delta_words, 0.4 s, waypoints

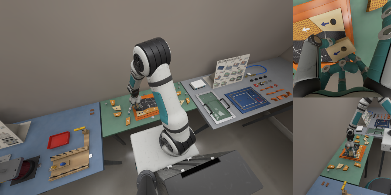R -95 798 454, 0 100 1, -66 -1 75, 44, tips 0 -41 147, 111 -36 130, 14 20 146, -15 20 147, 20 7 93. Base. Camera 867, 0 83 56, 100 0 0

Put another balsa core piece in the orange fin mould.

R right 21 down 11 near 10 cw 22 close 15t500507498i501500499m499495498r500496499l500500500 B500500500
